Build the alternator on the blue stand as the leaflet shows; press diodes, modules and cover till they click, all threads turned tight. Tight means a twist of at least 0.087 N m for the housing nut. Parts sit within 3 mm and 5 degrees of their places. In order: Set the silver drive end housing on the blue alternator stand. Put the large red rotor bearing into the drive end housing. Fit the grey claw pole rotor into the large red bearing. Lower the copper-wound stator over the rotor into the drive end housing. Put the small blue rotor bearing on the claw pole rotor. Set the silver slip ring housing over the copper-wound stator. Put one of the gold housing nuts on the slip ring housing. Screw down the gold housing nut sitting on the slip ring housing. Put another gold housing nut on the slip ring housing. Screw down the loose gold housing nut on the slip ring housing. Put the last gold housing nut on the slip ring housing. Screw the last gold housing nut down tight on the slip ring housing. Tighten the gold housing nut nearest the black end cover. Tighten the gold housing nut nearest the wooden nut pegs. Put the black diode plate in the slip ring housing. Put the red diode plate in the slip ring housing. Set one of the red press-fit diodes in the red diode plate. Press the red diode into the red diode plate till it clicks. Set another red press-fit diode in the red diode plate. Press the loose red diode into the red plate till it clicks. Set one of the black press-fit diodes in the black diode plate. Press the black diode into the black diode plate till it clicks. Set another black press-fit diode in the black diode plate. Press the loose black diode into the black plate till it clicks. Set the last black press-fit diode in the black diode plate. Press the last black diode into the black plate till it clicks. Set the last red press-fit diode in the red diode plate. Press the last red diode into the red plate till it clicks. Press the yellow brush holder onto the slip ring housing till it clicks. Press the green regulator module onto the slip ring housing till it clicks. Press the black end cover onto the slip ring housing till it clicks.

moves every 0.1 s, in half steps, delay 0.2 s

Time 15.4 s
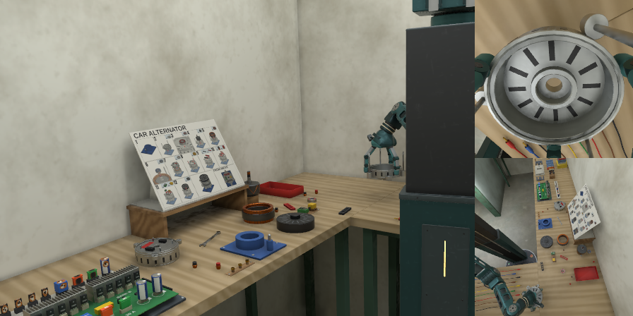C510 R651602722500600500598500482128t500428653i563536653m438536653e665554654

Ri437466486m561462485 B500500484
R496494499500498500500i437466486m561462485 B499500494
Ri437466486m561462485 B491500499
R498494499i437466486m561462485 B479500501
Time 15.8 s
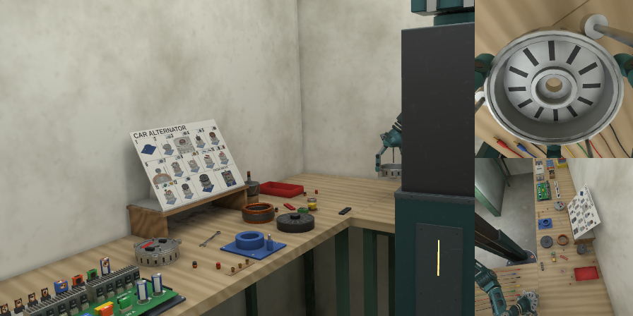C510 R658602722500600499597500477128t500428653i563536653m438536653e669554653

Ri437466486m561462485 B465500501
Ri437466486m561462485 B454500500
Ri437466486m561462485 B446500500
Ri437466486m561462485 B440500500
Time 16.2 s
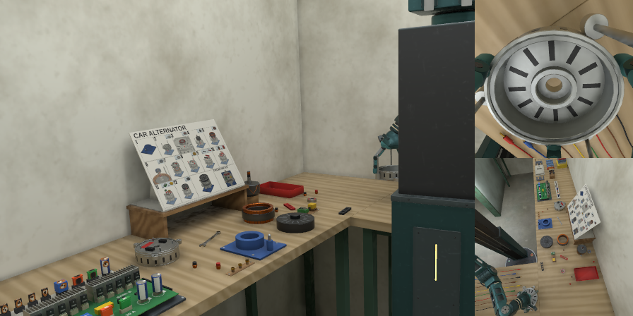C510 R651602711500600499597500477128t500428653i563536653m438536653e661554641

Ri437466486m561461484 B437500500
Ri437466486m561461484 B438500499
Ri438466486m561461484 B442500499
Ri438466486m561461484 B448500500
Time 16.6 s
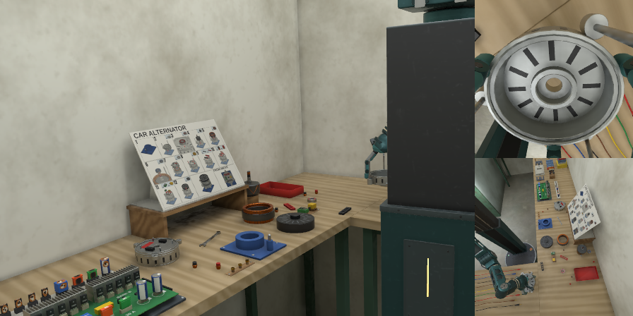C510 R636602688500600500597500477128t500428653i563536653m438536653e647554619

Rt499548496i438466486m561461484 B456500500
Rt499548496i438466486m561461484 B468500500
Rt499548496i438467486m561461484 B481500500
Rt499548496i438467486m561461484 B493500501
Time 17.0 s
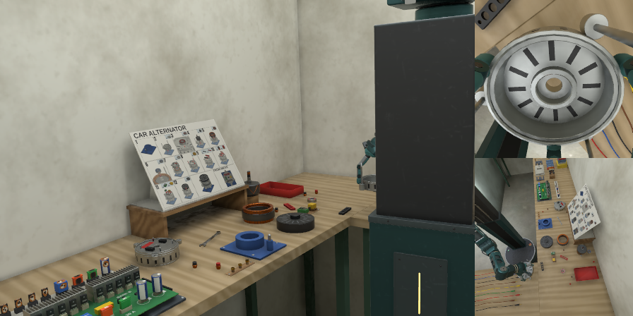C510 R625601670501600500597499477128t500428653i563536653m438536653e636554602

Rt499548496i438467486m561461484 B500500506
Rt499548496i438467486m561461484 B502500515
Rt499548496i438467486m561461484 B501500525
R495492495t499548496i438467486m561461484 B500500535
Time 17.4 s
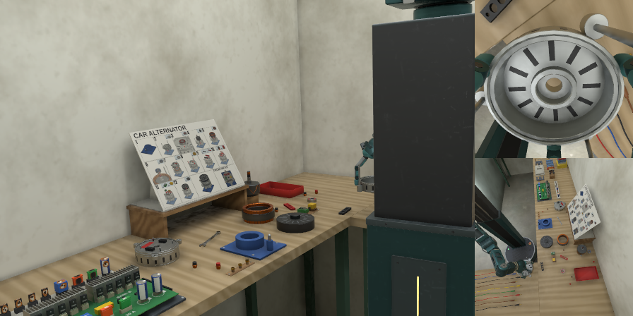C510 R623602671500600499598500479128t500428653i563536653m438536653e634554601

Rt499548496i438467486m561461484 B499500544
Rt499548496i438467486m561461484 B499500551
Rt499548496i438467486m561461484 B500500557
R501496502t499548496i438467486m561461483 B500500564
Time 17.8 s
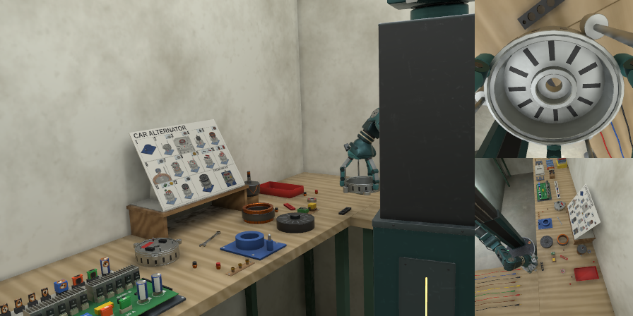C510 R604601669500600500600500492128t500428653i563536653m438536653e625554603

Rt499548496i438467486m561461483 B500500570
Rt499548496i438467486m561461483 B500500574
Rt499548496i438467486m561460483 B500500577
R499494496t499548496i438467486m561460483 B500500580
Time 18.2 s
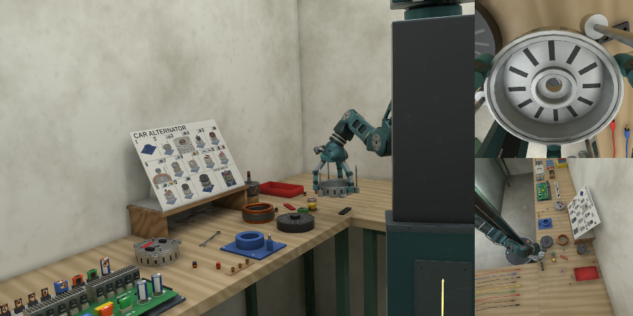C510 R577602664500600500599500512128t500428653i563536653m438536653e610554602

Rt499548496i438467486m561460483 B500500581
Rt499548496i438467486m562460483 B500500581
Rt499548496i438467487m562460483 B500500579
Rt499548496i438467487m562460483 B500500577
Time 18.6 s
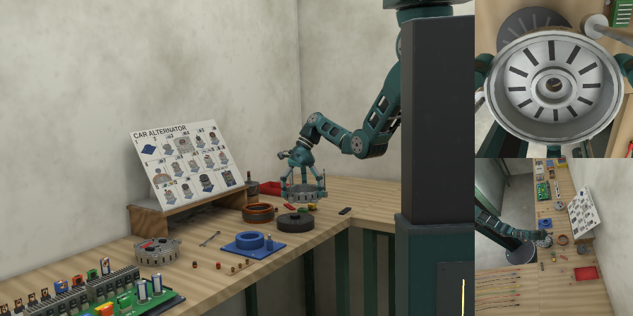C510 R546602649501600500593499536128t500428653i563536653m438536653e594554598

Rt499548496i438467487m562460483 B500500574
Rt499548496i438467487m562460483 B500500570
Rt499548496i438467487m562460483 B500500564
Rt499548496i438467487m562460483 B500500558
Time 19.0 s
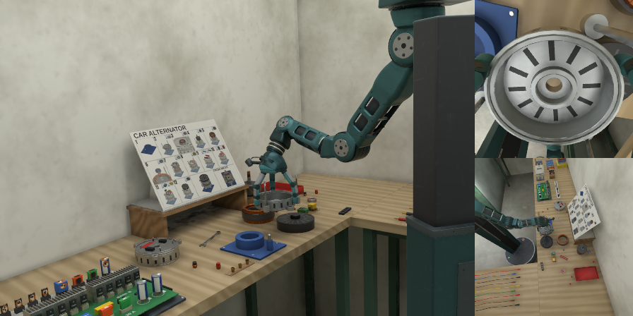C510 R521602630501600500583499556128t500428653i563536653m438536653e579554591

Rt499548496i439468487m562460483 B500500550
Rt499548496i439468487m562460483 B500500542
Rt499548496i439468487m562460483 B500500533
R502494501t499548496i439468487m562460483 B500500525
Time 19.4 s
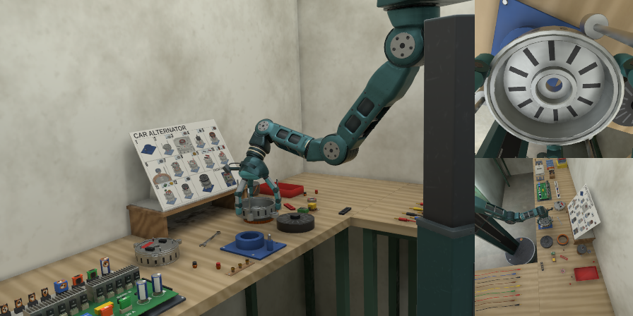C510 R507602613501600500573499568128t500428653i563536653m438536653e571554584

Rt499548496i439468487m562460483 B500500515
R505494503t499548496i439468487m562460483 B500500506
Rt499548496i439468487m562460483
Rt499548496i439468487m562460483
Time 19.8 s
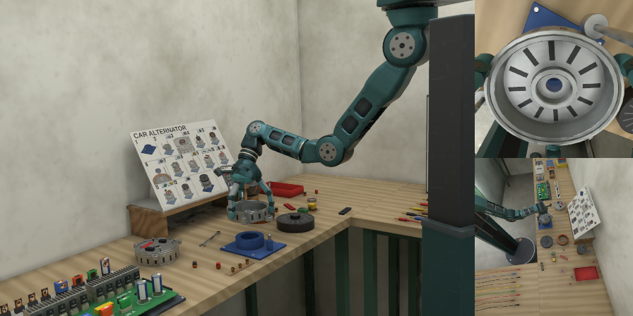C510 R504602607501600500569499572128t500428653i563536653m438536653e568554581

Rt499548496i439468487m562460483
Rt499548496i439468487m562460483
Rt499548496i439468487m562460483
Rt499548496i439468487m562459483
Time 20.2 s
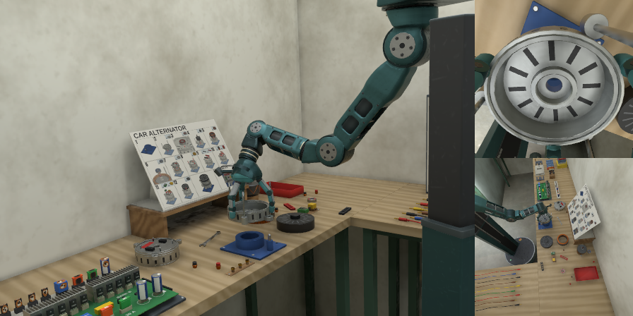C510 R504602608501600500569500572128t500428653i563536653m438536653e568554581

Rt499548496i439468487m562459483
Rt499548496i439468487m562459483
Rt499548496i439468487m561460483
R502498499t499548496i439468487m561460483
R499510498t499548496i439468488m562460483
R499524498t499548496i439468488m562459483
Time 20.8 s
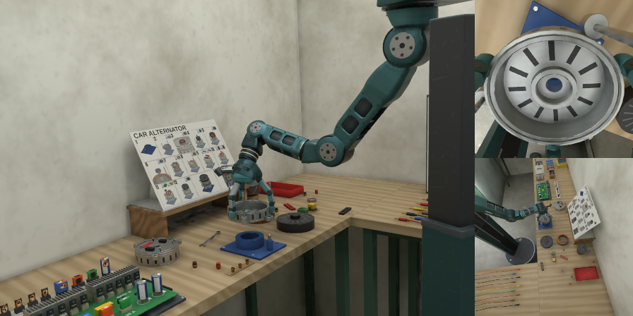C510 R504602608501600500569500572128t500428653i563536653m438536653e568554581

R498528499t499548496i439468488m562459483
R498524501501498502500t499548496i439468488m562459483
R500510500t499548496i439468488m561459483
Rt499548496i439468488m561460483
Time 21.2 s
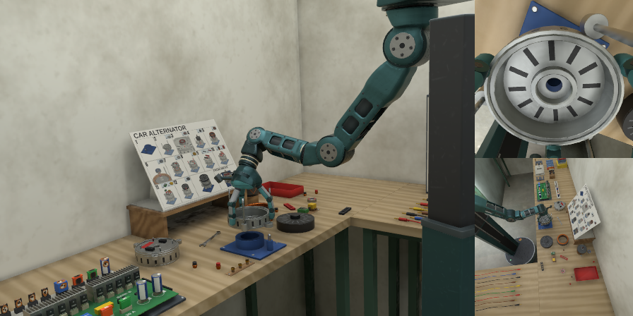C510 R503608608500600500569500572128t500428653i563536653m438536653e569554581

Rt499548496i439468488m561459483
Rt499548496i439469488m562459483
Rt499548496i439469488m562459483
Rt499548496i439469488m561459483
Rt499548496i440469488m561459483
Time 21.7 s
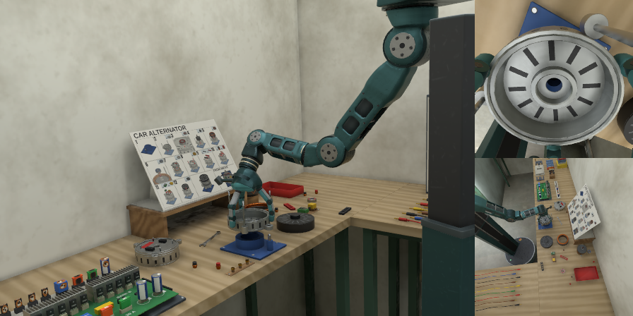C510 R503609608500600500569500573128t500428653i563536653m438536653e569555581

Rt499548496i440469488m561459483
Rt499548496i440469488m561459483
Rt499548496i440469488m561459483
Rt499548496i440469488m561459483
Rt499548496i440469488m561459483
R499500498t499548496i440469488m561459483
R499512498t499548496i440469488m561459483
R501518498t499548496i440469488m561459483
R502514499498500501500t499548496i440469488m561459483
R502512499t499548496i440469488m561459483
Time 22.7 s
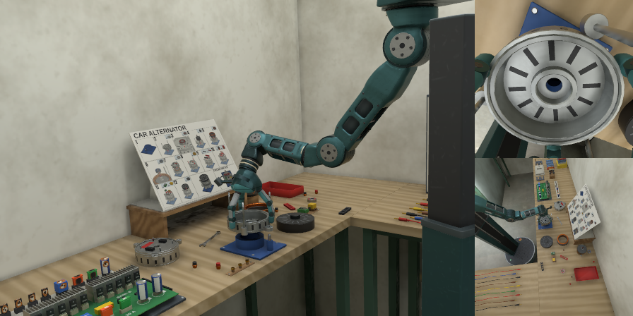C510 R503611607500600500569500573128t500428653i563536653m438536653e569555581

R500512500500500500500t499548496i440469488m561459483
R500514500t499548496i440469488m561459483
R502518499t499547496i440469488m561459483
R502512499t499547496i440469488m561459483
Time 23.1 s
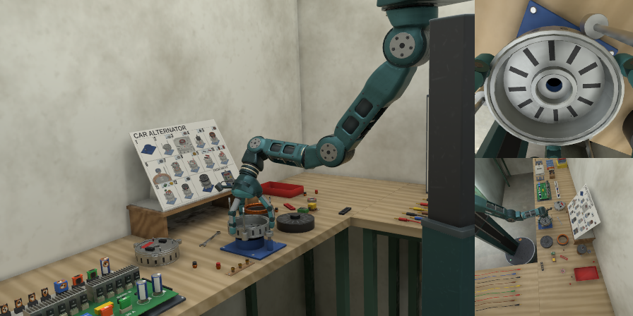C510 R503615607500600499569500573128t500428653i563536653m438536653e569554581

Rt499547496i440469489m561459483
Rt499548496i440469488m561459483
Rt499547496i440469488m562459482
Rt499547496i440469489m562459483
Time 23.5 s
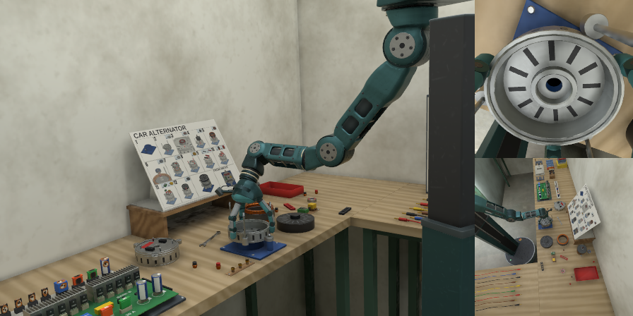C510 R503618607500600500569500573128t500428653i563536653m438536653e569554581

R502500499t499525502i468484501m533477500
R500498500t500500501i500500501m500500501
Rt500499500i501500500m499500500
Rt500499500i501501500m499501500
Rt500499500i501501500m499500500
Rt500498500i502501500m499501500
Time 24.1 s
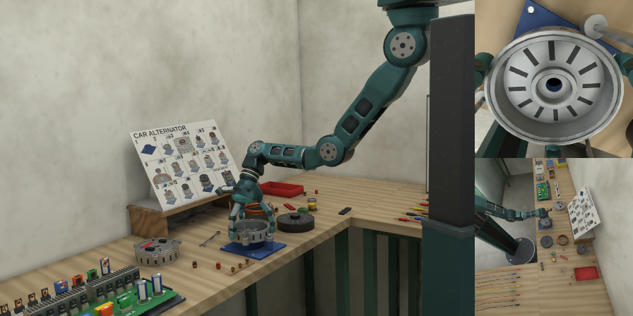C510 R503618607500600500569500573133t500425653i565538653m436537653e568554581

Rt500491499i507504500m493504500
Rt500491500m492505500
R501494498t500493500
R502482499t500498500i502501500m498501500
R500464500
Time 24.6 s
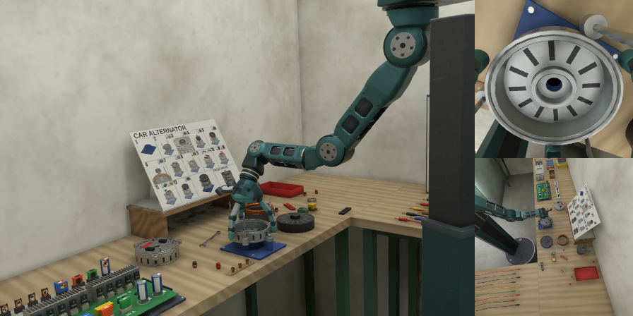C510 R503618607500600500569500573148t500416653i572542653m428542653e569554581

R500446500
R500440500
R500446500
R500464500
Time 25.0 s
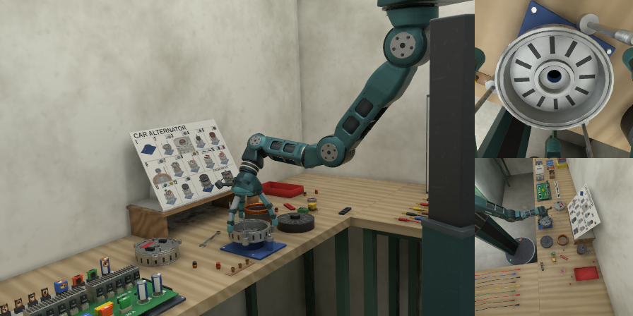C510 R503609607500600500569500573148t500415653i573542653m427542653e569554581

R500484500
hold
hold
hold
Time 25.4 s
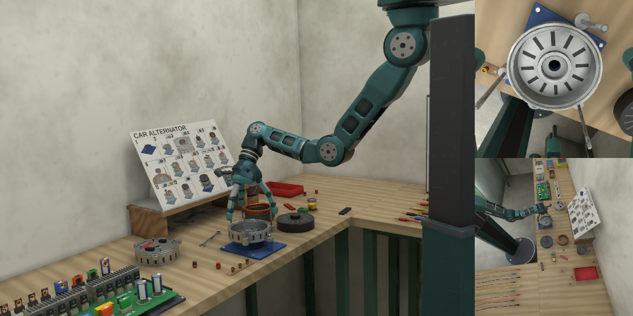C510 R504602607500600500569500573148t500415653i573542653m427542653e568554581

hold
hold
R499500502
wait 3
R507482502500504500500t500506500i495497500m504497500
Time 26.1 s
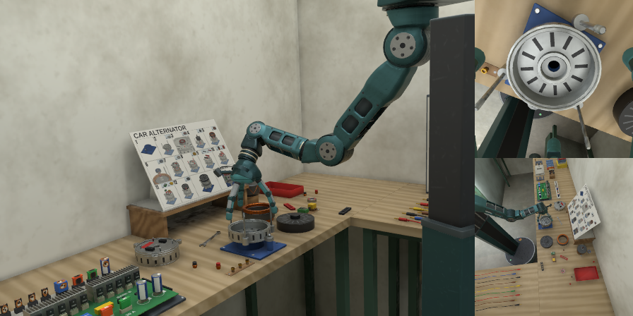C510 R503602608500600500569500573148t500415653i573542653m427542653e568554582

R519462509500510500500t500511500i490494500m509495500
R546456525500524500500t500512500m509495500
R573462538500538500500t500509499i491495499m509495499
R592478548499548498500t500506499i491495499m508495499
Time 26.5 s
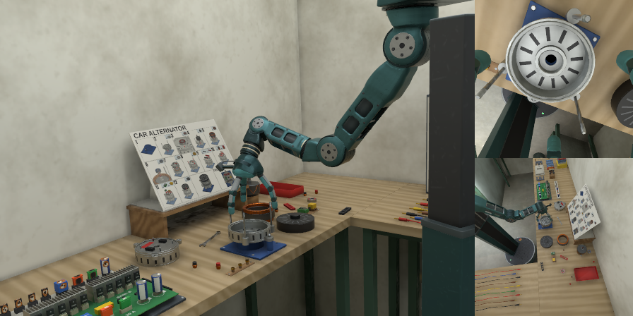C510 R508596610500600500575500566133t500425653i564537653m435537653e571555582

R599492552499552498500t500505500i491495500m509495500
R602504553499554498500t500506500i490494500m510494500
R602510553499554498500t500507500i489494500m510494500
R599514552502552499500t500508500i490494500m510494500
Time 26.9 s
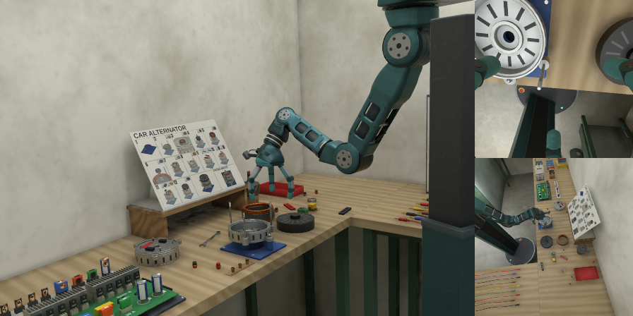C510 R529593621500600499594500533112t500433652i554531653m445532653e585562581

R599516552502552499500t500508500i490494500m510494500
R600520554499554498500t500508500i490494500m510494500
R600522554499554498500t500508500i490494500m510494500
R599524552501552498500t500508500i490494500m510494500
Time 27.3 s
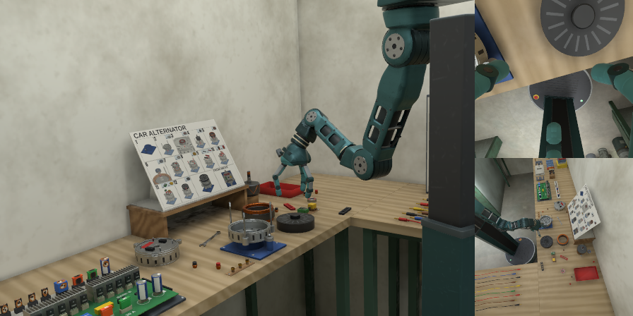C510 R551597633499600499600500493087t500443652i542524653m457525653e596566578

R597526552501552498500t500509500i496497500m505497500
R597526552501552498500t500512500i496497500m505497500
R597526552502552499500t500512500i497498500m504498500
R597530552502552499500t500501500i498499499m502499499
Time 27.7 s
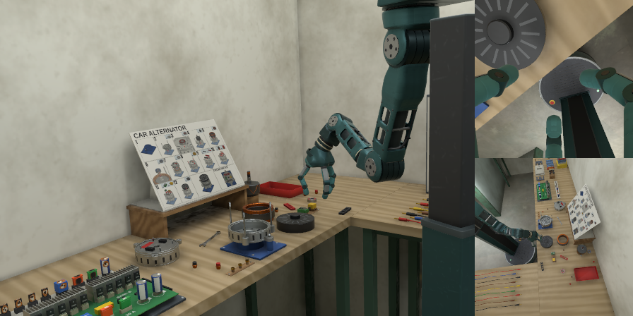C510 R572602645500600499589500454068t500453652i534520653m465520653e603567577

R597532552501552498500t500510498i484491495m516491495
R597530552501552498500t500502500i499499500m501500500
R595530551501550498500t500504500
R588528549502546499500t500500501
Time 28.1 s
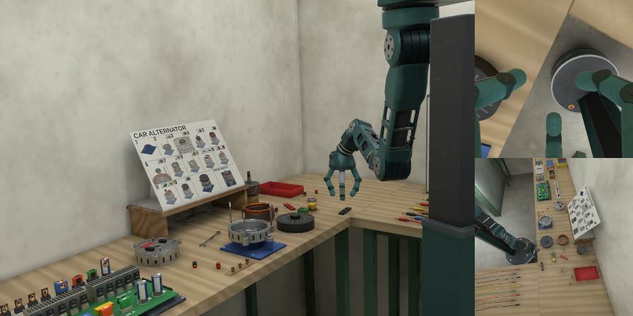C510 R594609656500600499564500423046t500463651i525514650m475514650e609567579

R580526543502542499500
R560520531501532498500
R536514519499520498500t500501500
R515506510500510500500
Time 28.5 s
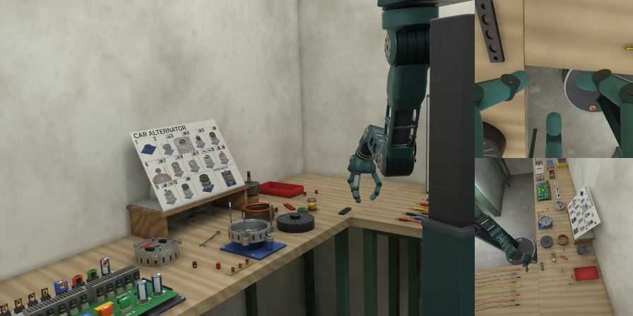C510 R611615665500600500538500407056t500463652i531518652m469518653e613565583

hold
R500500500
hold
hold
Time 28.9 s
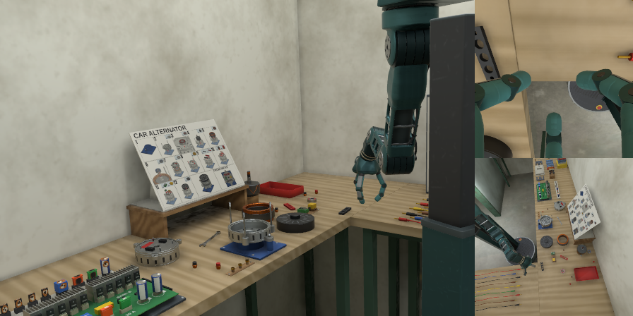C510 R613615666500600500534500406056t500464652i531518652m469518653e613564585

B506500501
B517500502
B529500503
R496504507499500498500 B540500504
B549500505
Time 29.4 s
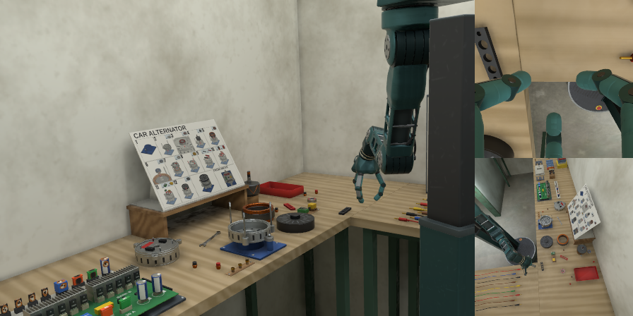C510 R611615670499600500534500406056t500464652i531518652m469518653e610565590

B556500506
B561501507
B564501508
B565500506
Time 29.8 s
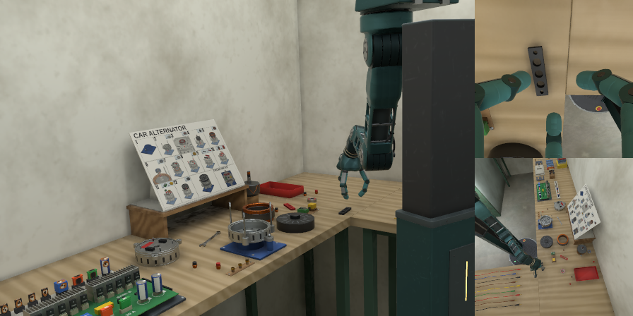C510 R599615690500600500535500406056t500464652i531518652m469518653e598565611

B563500505
B559500507
R499500498 B553501507
B545500505
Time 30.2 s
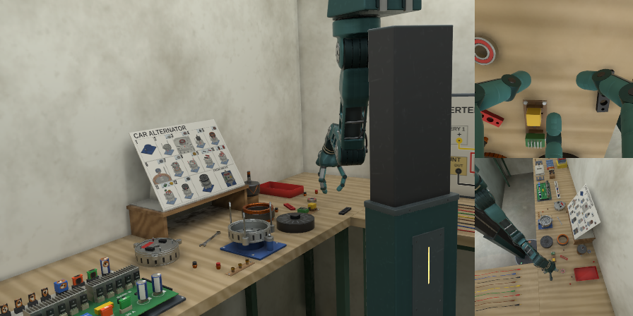C510 R583615715500600500537500407056t500464652i531518652m469518653e584565635

B535500502
B524500502
B512500502
hold
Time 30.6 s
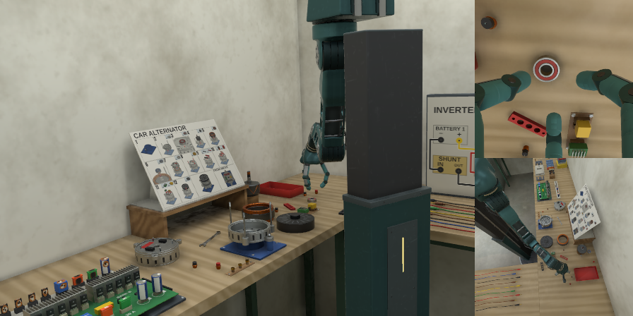C510 R572616731501600500539499408056t500464652i531518652m469518653e576565649

hold
hold
hold
hold
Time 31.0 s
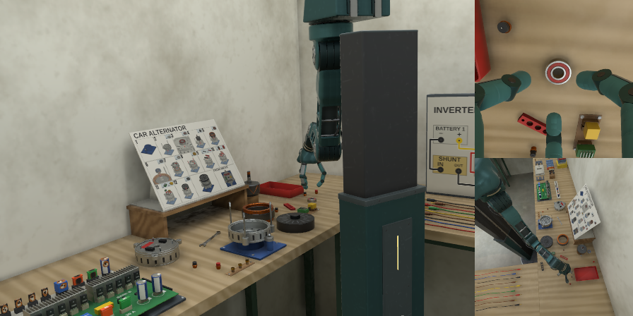C510 R571615731500600500539500408056t500464652i531518652m469518653e576565650

hold
hold
hold
R501502498
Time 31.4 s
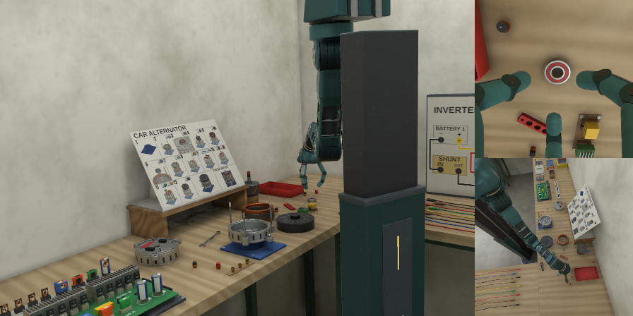C510 R571616732500600500539500408056t500464652i531518652m469518653e576565650

R501518498
R503538495
R505544495
R505542495
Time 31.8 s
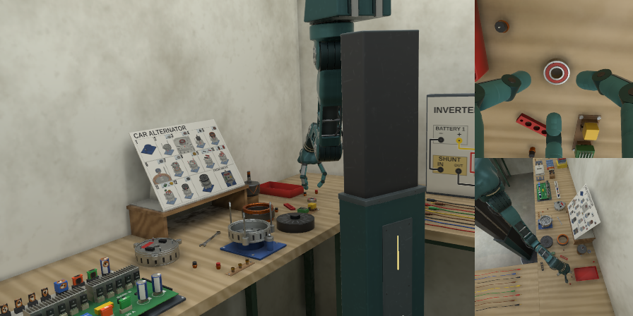C510 R571618731500600500539500408056t500464652i531518652m469518653e576565649

R503532497
R501524498
R500520500
R500520500
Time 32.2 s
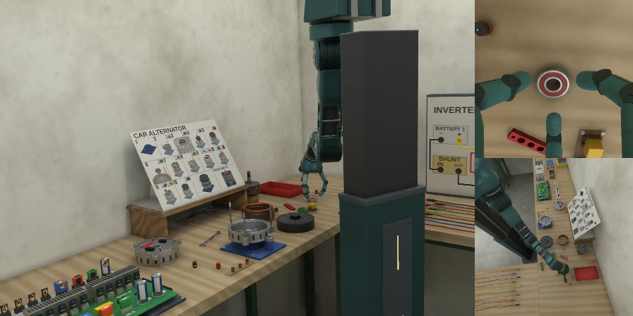C510 R572626730500600500539500408056t500464652i531518652m469518653e576565648

R501518502
R500516500
hold
hold
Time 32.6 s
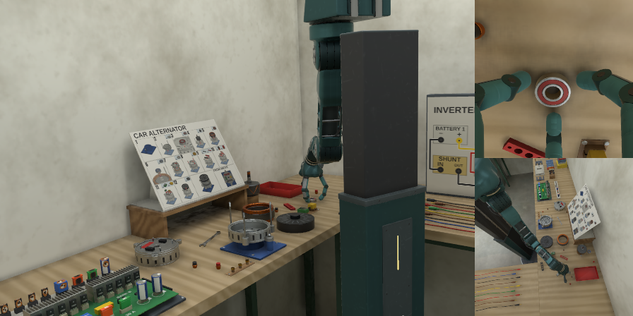C510 R572631730500600500539500408056t500464652i531518652m469518653e576565649

R500500500
R500496500
hold
hold
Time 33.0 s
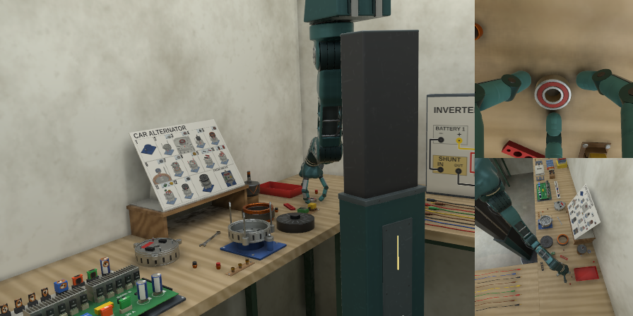C510 R572631730500600500539500408056t500464652i531518652m469518652e576565649

hold
Rt500505500i496498500m505497500
hold
Ri496498500
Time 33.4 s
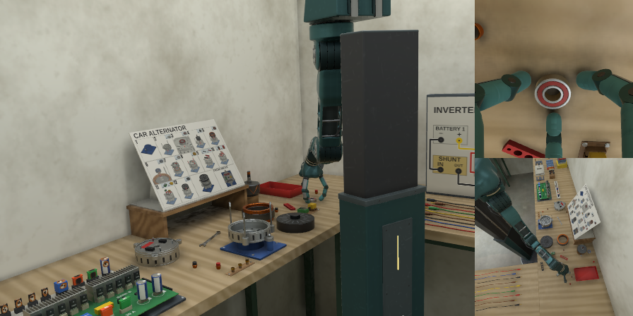C510 R572630730500600500539500408056t500464652i531518652m469518653e576565649

Rt500505500i496498500m505497500
Rt500505500i496498500m505497500
Ri496498500
Rt500505500i496498500m505497500
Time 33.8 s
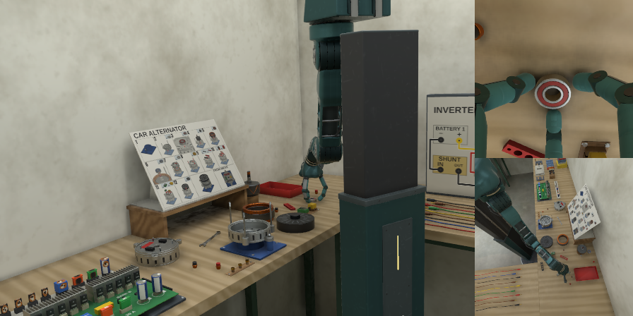C510 R572630730500600500539500408043t500470652i526515652m475515653e576565649

Rt500499500i496498500m501500500
Rt500501499i499499499m502499499
Rt500509496i489494495m512493494
Rt500518493i481489490m521488489
Rt500516494
